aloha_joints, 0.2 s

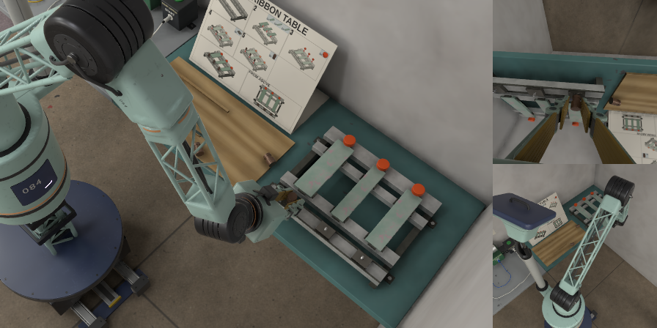R joints -12 44 115 86 43 -150, 726 389 92, 6 72 -70, -100 9 1, 31. Torso joints 165. Base. Camera 1019 -208 1349, -31 41 -86, 75 66 5
[-0.214, 0.765, 2.014, 1.500, 0.759, -2.616, 0.17, 0.165, 0.000, 0.000, 0.000]

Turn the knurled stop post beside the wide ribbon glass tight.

[-0.251, 0.768, 1.999, 1.536, 0.738, -2.606, 0.16, 0.165, 0.000, 0.000, 0.000]
